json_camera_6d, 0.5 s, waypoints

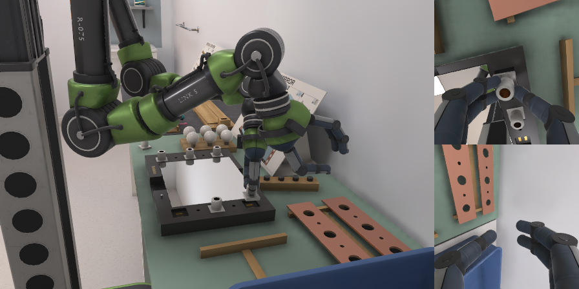R 207 23 661, 79 49 37, 54 -84 -1, 27, tips 0 -23 145, 12 22 147, -12 22 146. L 85 103 886, -3 92 38, -6 38 -92, 16, tips 0 17 145, 12 -16 147, -12 -16 146. Base. Camera 505, 3 -93 -37
{"right": {"position": [0.207, 0.023, 0.661], "rotation": [-0.308, -0.208, 0.929, 0.536, -0.844, -0.011], "gripper": 0.027, "thumb": [0.000, -0.023, 0.145], "index": [0.012, 0.022, 0.147], "middle": [-0.012, 0.022, 0.146]}, "left": {"position": [0.085, 0.103, 0.886], "rotation": [0.998, 0.051, -0.044, -0.059, 0.378, -0.924], "gripper": 0.016, "thumb": [0.000, 0.017, 0.145], "index": [0.012, -0.016, 0.147], "middle": [-0.012, -0.016, 0.146]}, "base": [0.000, 0.000, 0.000]}

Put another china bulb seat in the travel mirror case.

{"right": {"position": [0.207, 0.023, 0.661], "rotation": [-0.308, -0.207, 0.929, 0.535, -0.845, -0.011], "gripper": 0.027, "thumb": [0.000, -0.023, 0.145], "index": [0.012, 0.021, 0.147], "middle": [-0.012, 0.022, 0.147]}, "left": {"position": [0.085, 0.113, 0.889], "rotation": [0.997, 0.048, -0.054, -0.068, 0.374, -0.925], "gripper": 0.001, "thumb": [0.000, 0.002, 0.139], "index": [0.012, -0.002, 0.142], "middle": [-0.012, -0.005, 0.142]}, "base": [0.000, 0.000, 0.000]}
